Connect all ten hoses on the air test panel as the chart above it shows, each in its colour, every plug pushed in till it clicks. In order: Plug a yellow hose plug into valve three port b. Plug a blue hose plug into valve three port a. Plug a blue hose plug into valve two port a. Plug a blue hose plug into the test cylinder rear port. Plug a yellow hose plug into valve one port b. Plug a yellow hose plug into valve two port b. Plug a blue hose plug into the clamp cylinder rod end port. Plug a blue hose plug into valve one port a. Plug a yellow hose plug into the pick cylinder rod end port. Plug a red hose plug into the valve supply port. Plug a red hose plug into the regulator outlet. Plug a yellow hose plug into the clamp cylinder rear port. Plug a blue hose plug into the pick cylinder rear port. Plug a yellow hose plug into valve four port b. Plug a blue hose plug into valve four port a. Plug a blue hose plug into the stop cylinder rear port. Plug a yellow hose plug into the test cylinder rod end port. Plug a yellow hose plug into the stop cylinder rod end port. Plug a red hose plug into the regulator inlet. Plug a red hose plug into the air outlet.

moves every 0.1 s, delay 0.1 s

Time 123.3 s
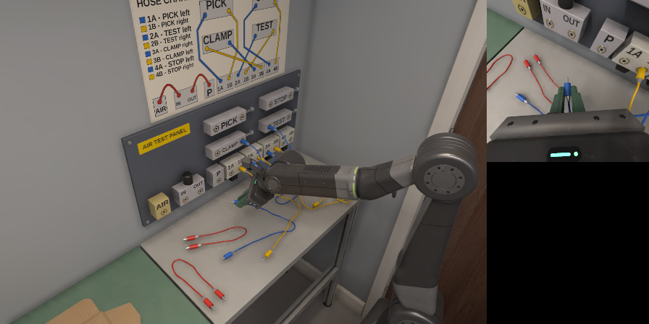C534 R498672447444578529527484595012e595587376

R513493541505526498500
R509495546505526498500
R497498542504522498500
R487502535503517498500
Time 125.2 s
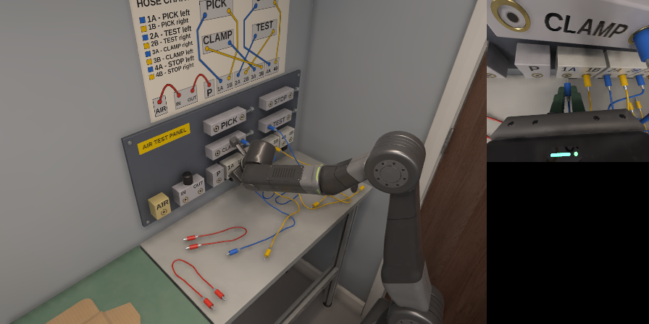C534 R496671476472577558569475568012e577593387

R497499503
R497500503
R497500503
R497500504
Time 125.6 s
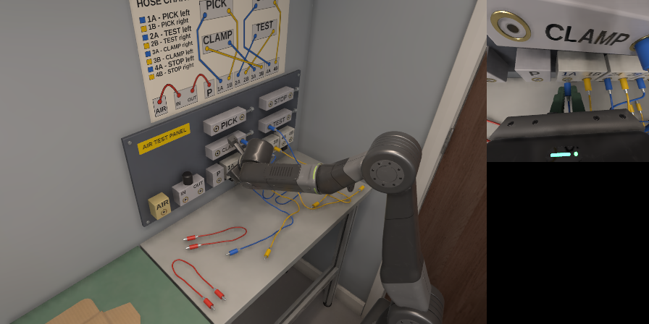C534 R494670477472577558569475568012e576593388

R496500504
R496500504
R495500505
R494500506
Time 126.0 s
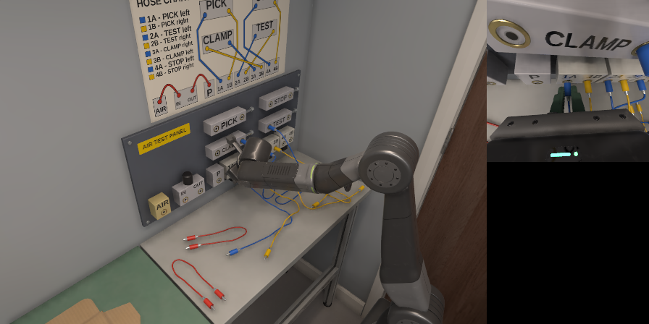C534 R493670478472577557569475568012e575594389

R494500507
R500500500500500500500
hold
hold
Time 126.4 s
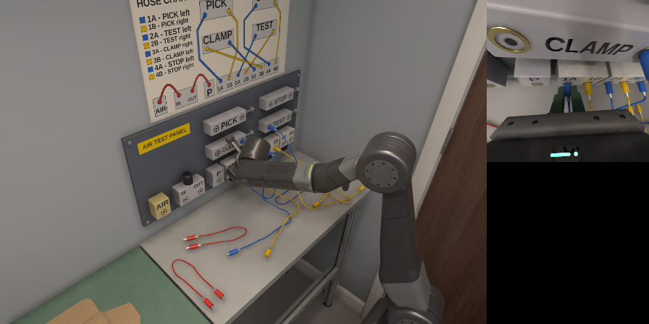C534 R492670479472577557569474568012e574594389

hold
hold
hold
R501499500
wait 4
R500499500500500500516
hold
hold
hold
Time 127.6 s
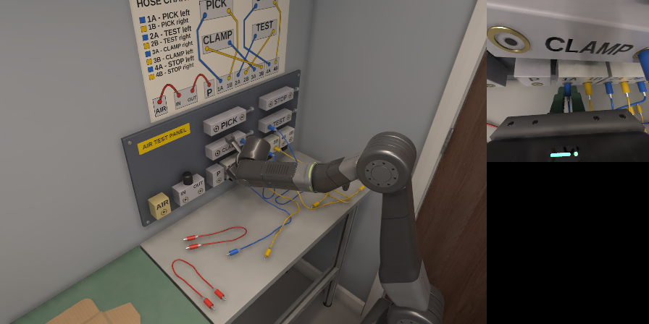C534 R492670479472577557569474568012e574594389

R501500499
hold
R503497497
R507494494
